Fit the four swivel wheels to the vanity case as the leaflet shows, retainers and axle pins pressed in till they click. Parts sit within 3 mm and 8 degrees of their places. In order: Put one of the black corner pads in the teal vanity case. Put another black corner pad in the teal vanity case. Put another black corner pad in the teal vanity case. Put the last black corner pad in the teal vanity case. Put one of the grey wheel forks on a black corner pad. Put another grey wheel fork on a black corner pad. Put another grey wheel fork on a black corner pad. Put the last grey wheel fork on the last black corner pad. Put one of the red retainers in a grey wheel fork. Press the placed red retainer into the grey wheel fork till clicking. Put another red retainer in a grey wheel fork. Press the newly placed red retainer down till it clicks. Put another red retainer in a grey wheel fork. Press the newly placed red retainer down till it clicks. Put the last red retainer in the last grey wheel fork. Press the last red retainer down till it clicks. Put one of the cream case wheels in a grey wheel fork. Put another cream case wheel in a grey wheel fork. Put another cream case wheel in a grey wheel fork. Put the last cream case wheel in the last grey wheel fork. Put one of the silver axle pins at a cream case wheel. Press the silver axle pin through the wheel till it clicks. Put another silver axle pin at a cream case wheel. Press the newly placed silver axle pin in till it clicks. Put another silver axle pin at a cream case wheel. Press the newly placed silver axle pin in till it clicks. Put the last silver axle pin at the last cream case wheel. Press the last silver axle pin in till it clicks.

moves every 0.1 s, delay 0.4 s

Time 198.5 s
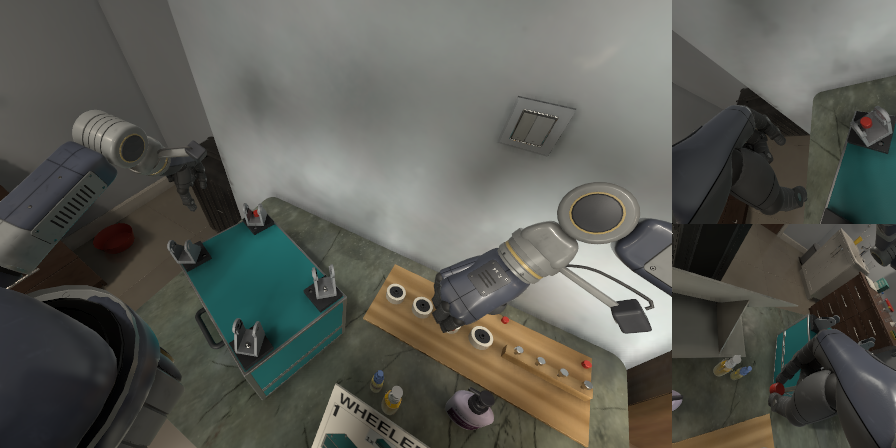C547 R544612297496600509409500459004t515532625i516558626m506544568r490541560l479540554e624568250 L424612371500600500499500400036t516489625i515418625m506457574r490460566l478461559e387580277

R440501498501477501500e438500544
R440503499500476501500r500501499e434500537
R440505498500476501500e429501530
R440506498500476501500e425499522
R441507498501476501500e420499514
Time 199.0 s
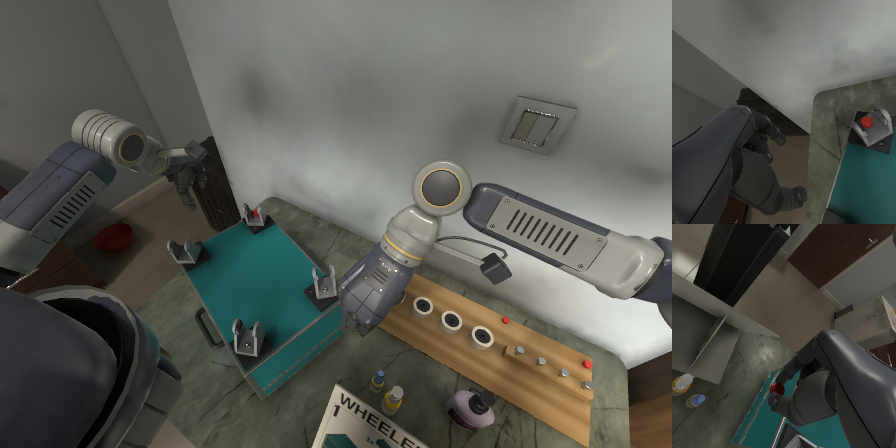C547 R514612297493600507432500426004t515532624i516558627m506544568r490541560l479540554e600567280 L424612371500600500499500400036t516489625i515418625m506457574r490460566l478461559e387580277

R443507499501478500500e421499504
R448508498501480500500e423499496
R460506498501484501500t501507499i501493498e439500491
R474504499501489501500t501507498i501492497e457500490
R488502499500495500500t501506499i501493498e475500493
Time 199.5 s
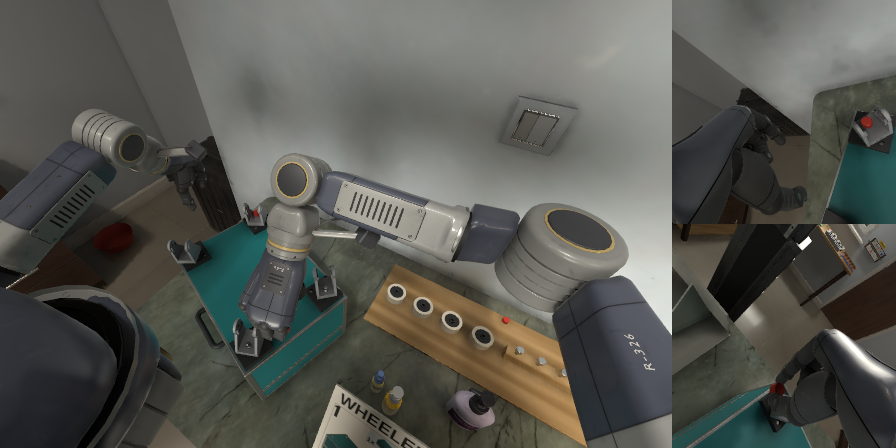C547 R478616296490599502476499403004t515532624i516558627m506544567r490542559l479540554e561567294 L424612370500600500499500400036t516489625i515418625m506457574r490460566l478461559e388580277

Rm500500501r500500501e491499497
hold
Rl500500501
hold
hold
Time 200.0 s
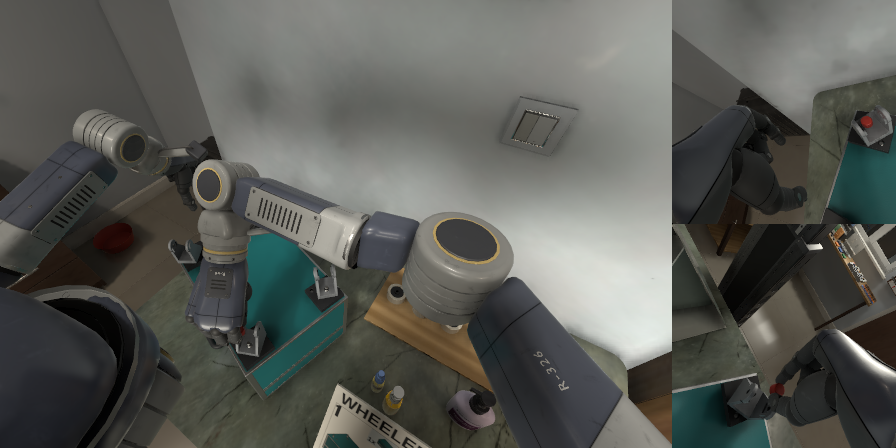C547 R463618296490600499497499400005t515531625i516558626m506544567r490542559l479540554e533566291 L425612371500600500499500400036t516489625i515418625m506457574r490460566l478461559e388579277

hold
R502500497
hold
hold
R501499499
hold
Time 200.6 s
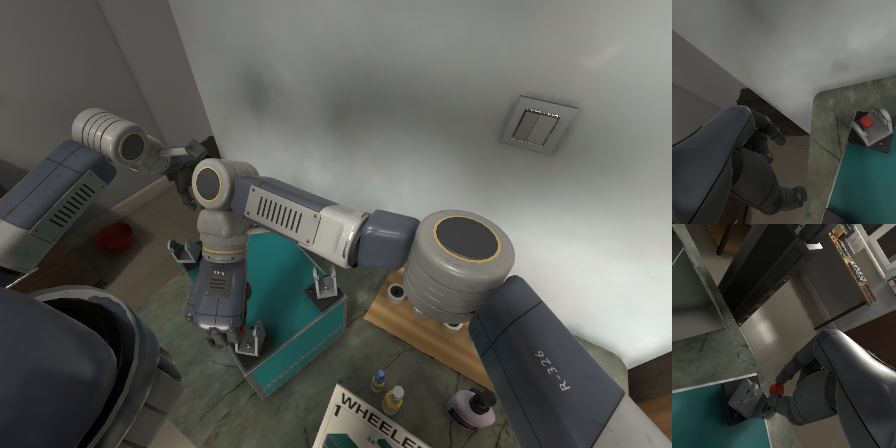C547 R463618296490600500497499400005t515531625i516558627m506544568r490542560l478540555e533566291 L424611371500600500499500400036t516489625i515418625m506457574r490460566l478461559e388579277

R501504499501499501500
R503513499501498501500
R504520498
R502522498
R501520499
R501516499
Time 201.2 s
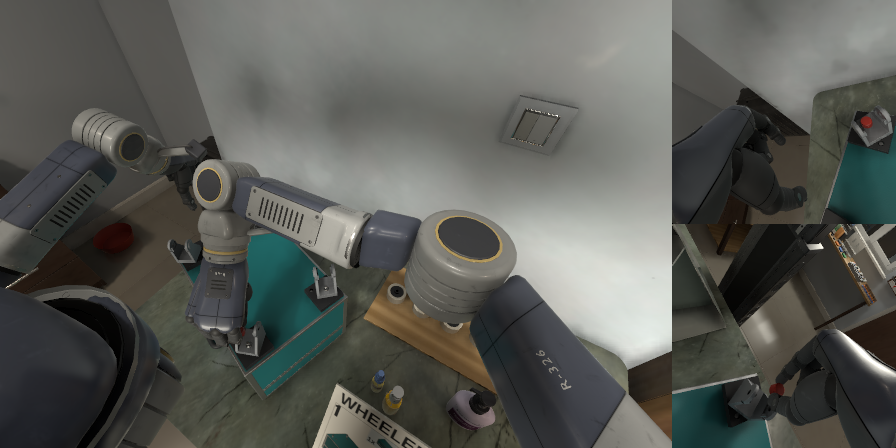C547 R463619296489599500497500400005t515531625i516558627m506544568r490542560l478540555e534566291 L424611371500600500499500400036t516489625i515418625m506457574r490460566l478461559e388579277

R501510498
hold
hold
hold
hold
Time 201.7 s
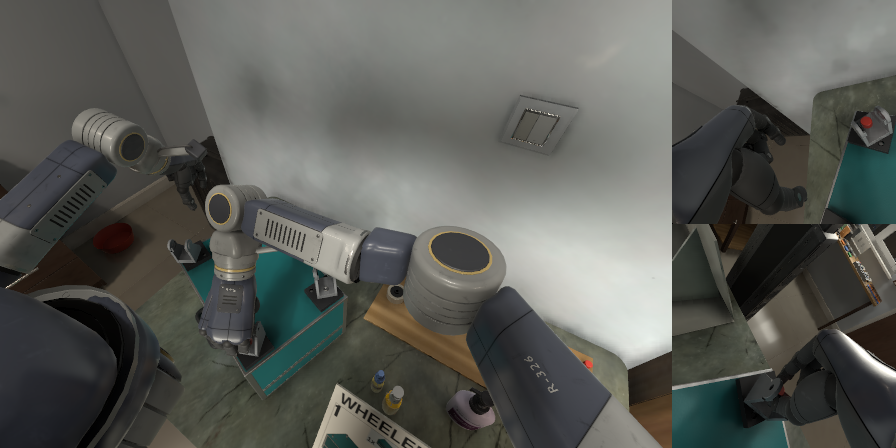C547 R464629296489599500498500400005t515531625i516558627m506544568r490542560l478540555e534572290 L424611371500600500499500400036t516489625i515418625m506457574r490460566l478461559e388579277

Rt501505499i501495499
Rt500502500i500498500
Rt500499500i500501500
Rt500498500i500502500
Rt500497499i500503499
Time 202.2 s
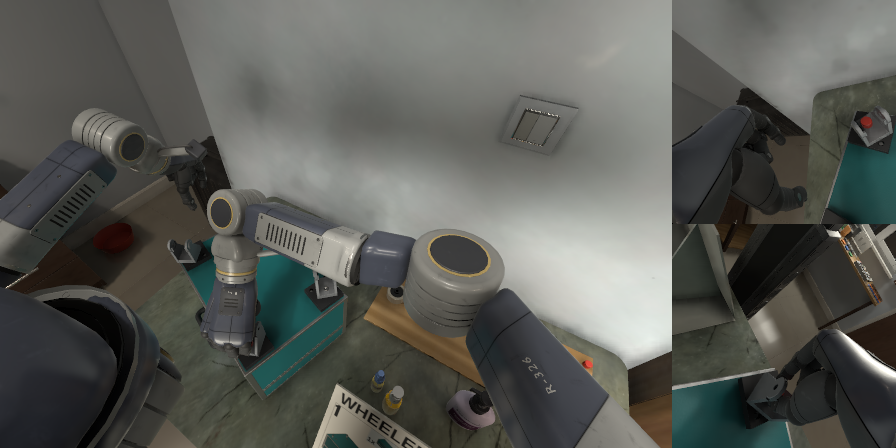C547 R464631296489599500498500400005t515531625i516558626m506544568r490542560l478540555e534573290 L424611371500600500499500400036t516489625i515418625m506457574r490460566l478461559e388579277

Rt500496500i499504500
Rt500490500i499513499m500500502r500500502l500500502
Rt500483500i499519499r500498503l501499503
Rt500484499i500519499m500500502r500498503
Rt500491499m500500502r500499503l501499502
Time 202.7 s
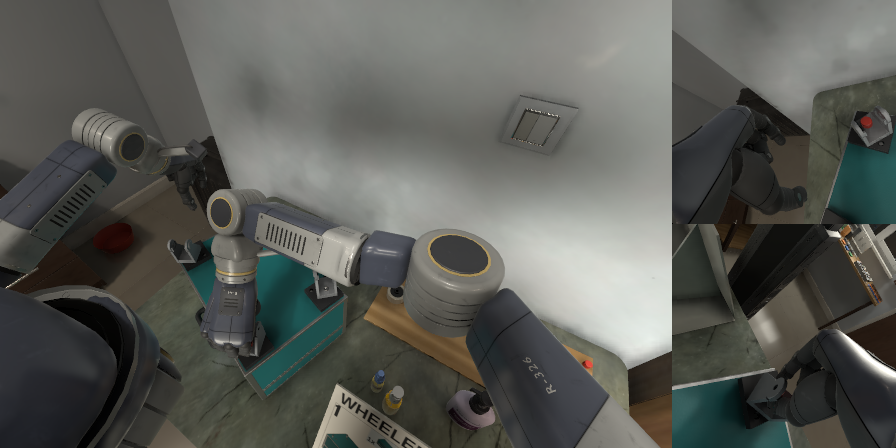C547 R464631296489599500498500400007t515529625i516559627m506544568r490542560l478540555e534572290 L424611371500600500499500400036t516489625i515418625m506457574r490460566l478461559e388579277

Rm500499504l500500502
Ri500501500r500500502
hold
Rm500500501
hold
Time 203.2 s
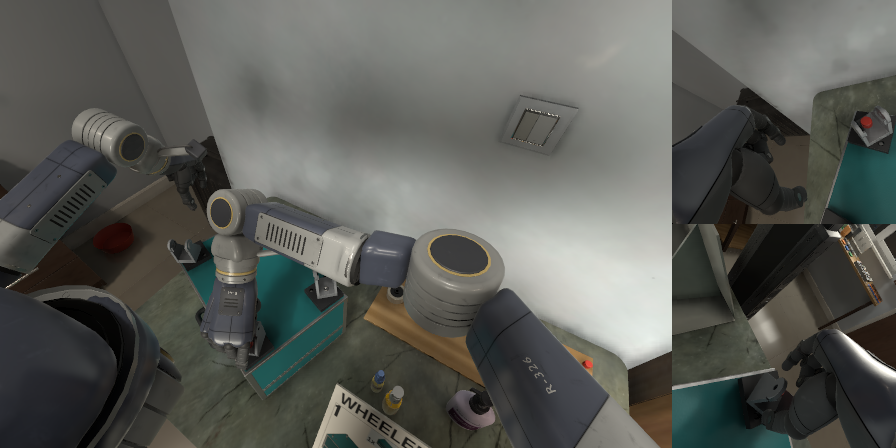C547 R464631296489599500498500400036t515511624i515581626m506544570r490540564l479539558e534572290 L424611371500600500499500400036t516489625i515418625m506457574r490460566l478461559e388579277

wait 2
R500497497
R500495496501500500500
R501494495
R501493495501500499500e498493501
R500494494502500498500
R500495493503500498500
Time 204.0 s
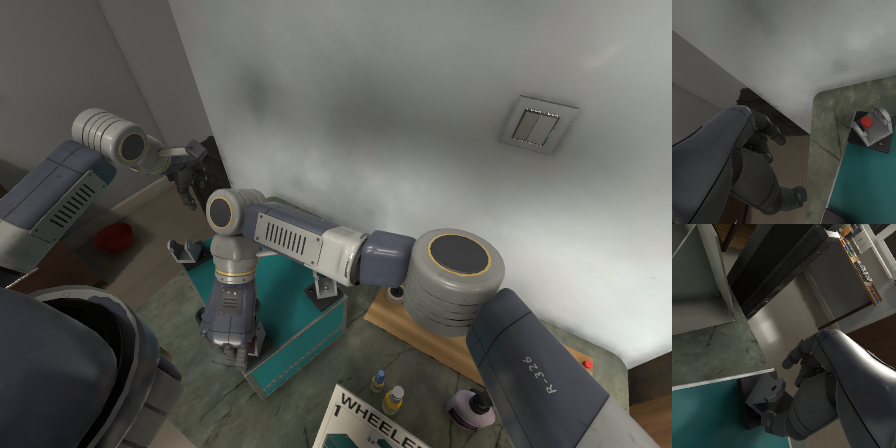C547 R463630296489599500498500400037t515511624i515583625m506543574r490540566l479539559e534572290 L424611371500600500499500400036t516489625i515418625m506457574r490460566l478461559e388579277

R500497491503500498500
R500499489503500498500
R500500488502500497500
R500500488502501497500
R499501488503500498500
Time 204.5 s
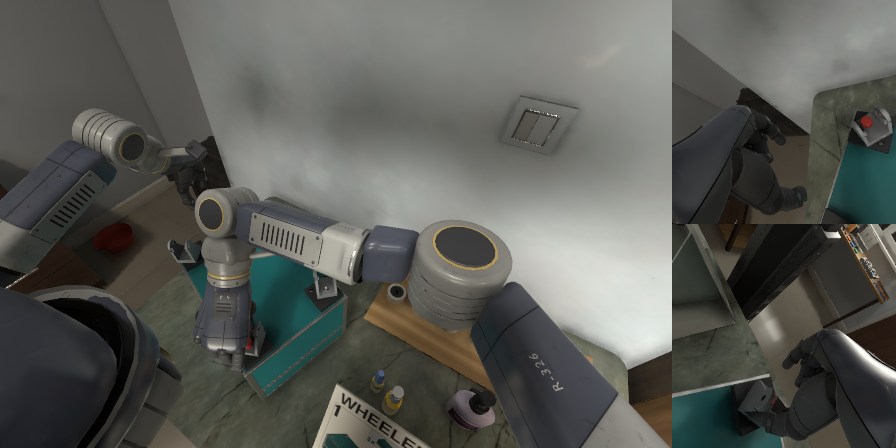C547 R464627293492600504499504400037t515511624i515583625m506543574r490540566l479539559e534570291 L424611371500600500499500400036t516489625i515418625m506457574r490460566l478461559e388579277

R499501489503500498500
R500500490502500498500
R500500492
R500500495501500499500
hold
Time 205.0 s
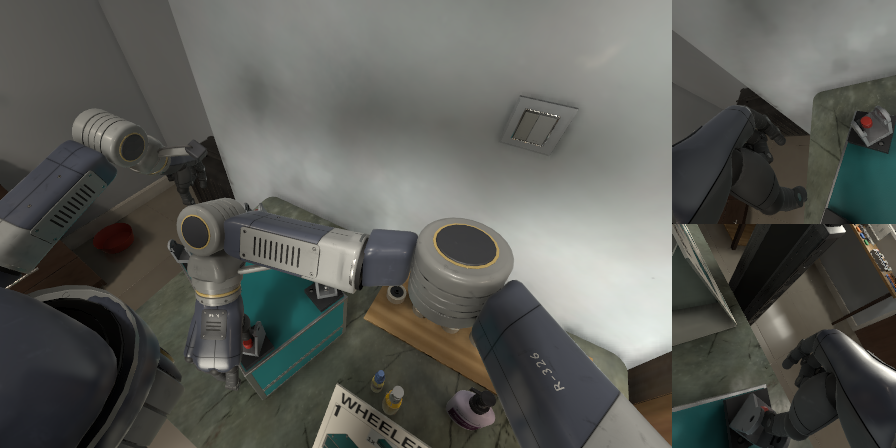C547 R463628288496600509499509400037t515511624i515583625m506543574r490540566l479539559e535569291 L424611371500600500499500400036t516489625i515418625m506457574r490460566l478461559e388579277

hold
hold
hold
R502502499500500501500
R502504499500501501500
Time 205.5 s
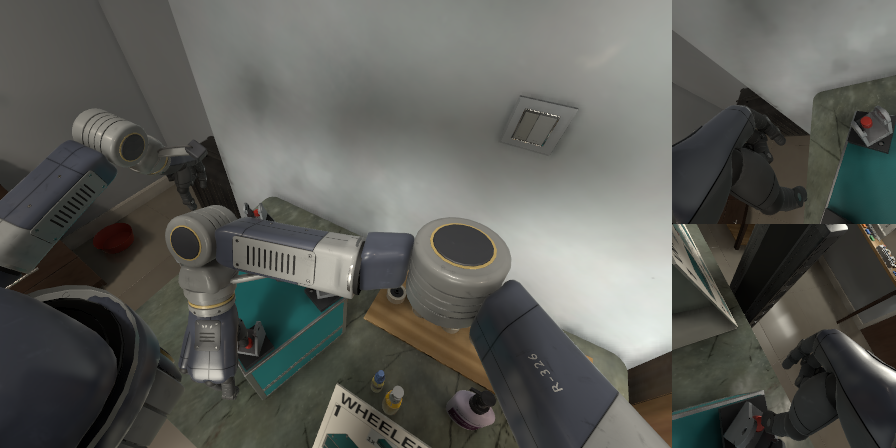C547 R463628286499599511499511401037t515511624i515583625m506543574r490540566l479539559e534569291 L424611371500600500499500400036t516489625i515418625m506457574r490460566l478461559e388579277

R501504498
R501504498
R501505498e496500500
R501508499e498502499
R500511499t500502501e498506498
R501514500e498508498
R501516500t499503501e498509498
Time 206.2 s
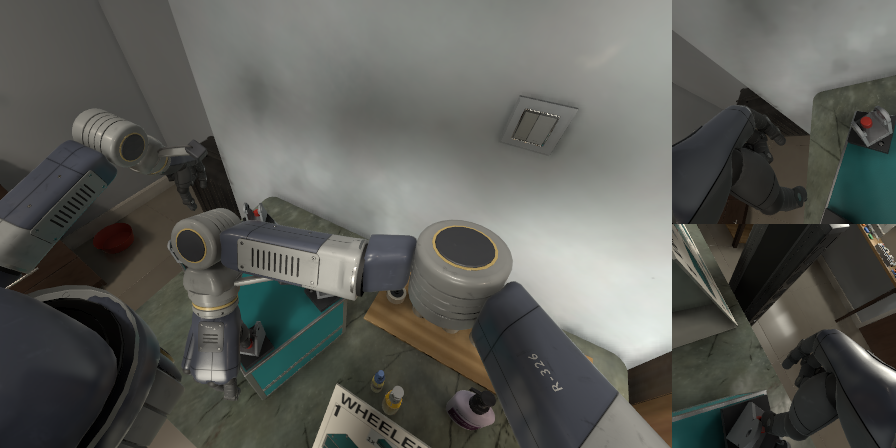C547 R463630286498599511498511401037t515511624i515583625m506543574r490540566l479539559e535570291 L424611371500600500499500400036t516489625i515418625m506457574r490460566l478461559e388579277

R501519501e496510498
Rt498506501
hold
R502518503t498508501
Rt497509501
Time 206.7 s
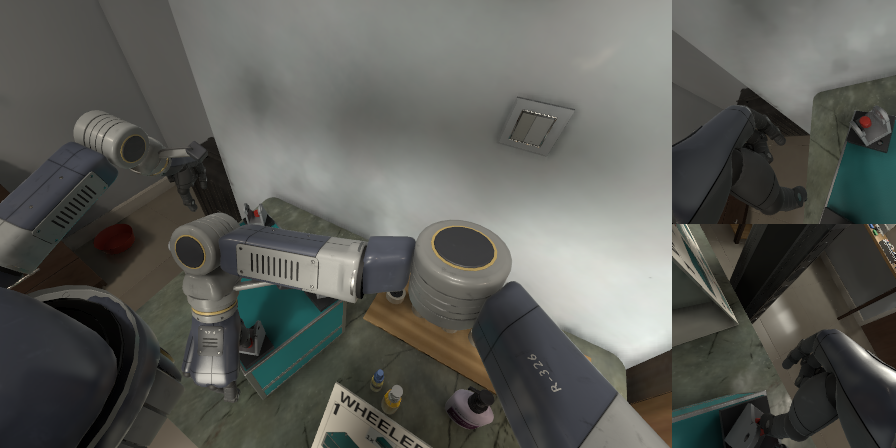C547 R462631286498599514497513401040t516508624i515583625m506543574r490540566l479539559e534570292 L424612371500600500499500400036t516489625i515418625m506457574r490460566l478461559e388580278

R503515503t498507500i500496500
R502499503t498506500i500495500
R503480503494500500500t499505500
R509463501494504502500t500504500e513486505
R520455501496509503500i500497500e531482508
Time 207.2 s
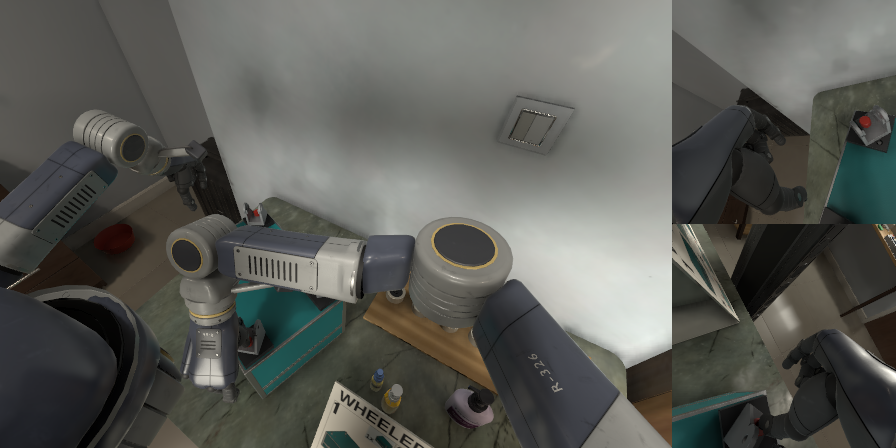C547 R462631286498599516497516401040t516507624i515583625m506543574r490540566l479539559e534569293 L424611371500600500499500400036t516489625i515418625m506457574r490460566l478461559e387580278

R536460504496517505500t501513499i501487498m500500498r500500498l500500499e554487509
R548468508496525506500t500503500i500497500m500501500r499500500l501500500e574493505
R554471511496528507500t500499500i500504500m500500501r500500501e581497497
R554472511495528507500l500500501e579499488
R552472510495529507500e575500479
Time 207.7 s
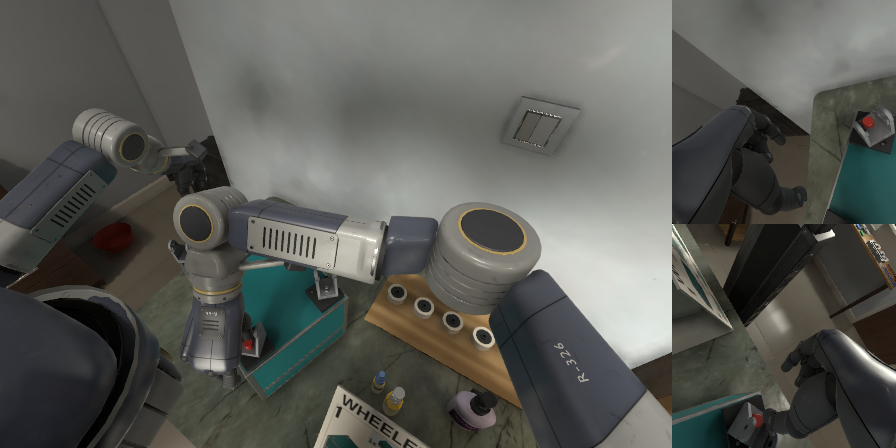C547 R467618287497599511491510401031t515514624i515577626m506543574r490540566l479539559e542564293 L425612370500600500499500400036t516489625i515418625m506457574r490460566l478461559e389579277

R552472510496529507500e571501471
R553473510496528507500e566500465
R554475510496528507500e560502458
R554478510496528507500e554505453
R554482510496528507500e546507450
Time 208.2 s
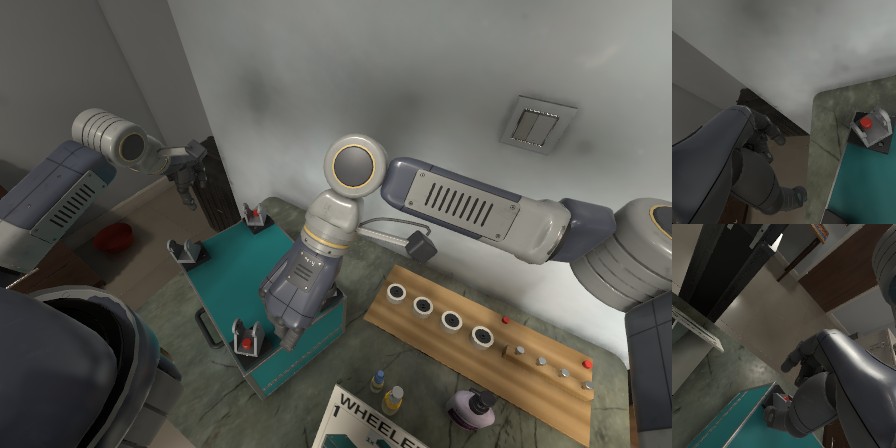C547 R493601293488599507443498418029t515516624i515577625m506543574r490540566l479539560e583561290 L424611370500600500499500400036t516489625i515418625m506457574r490460566l478461559e388579277

R555487510497528506500e540509447
R555492510498526505500e533507447
R557498510500523502500e525507450
R558501510502520498500e519503453
R559508510503519497500e514505456
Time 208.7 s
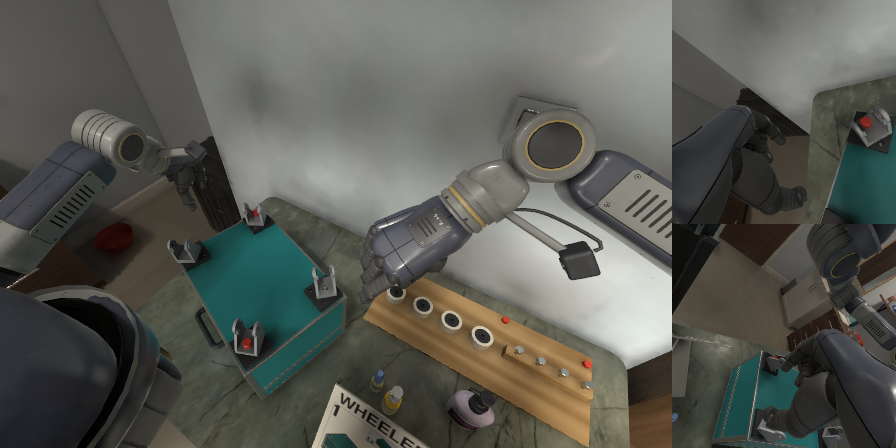C547 R522589299478597509410483459030t515516624i515578625m506543575r490540566l478539560e615564266 L424612371500600500499500400036t516489625i515418625m506457574r490460566l478461559e387580277

R558513510503518497500e510505459
R557516510503517496500
R556518510503517496500
R555520510503517497500e502510470
R555520510503518497500e500509474
